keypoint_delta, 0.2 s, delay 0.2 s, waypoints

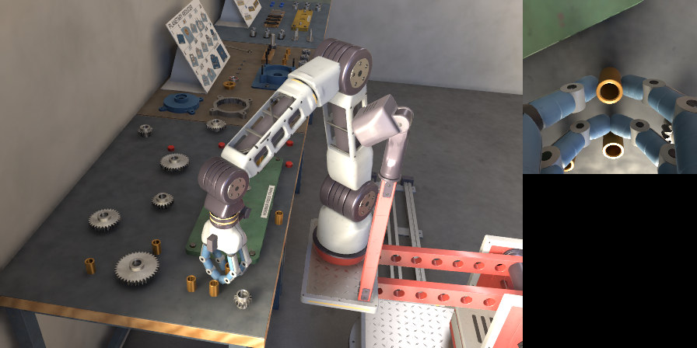R -55 799 800, 0 100 0, 85 0 -52, 15, tips 18 -15 146, 18 16 146, -18 6 142, -18 -6 142. Base. Camera 826, 2 55 83, 100 -3 0

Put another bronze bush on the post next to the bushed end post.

R500477507512500493488500508t500514494i500481492m500492496r500508496 B500499500
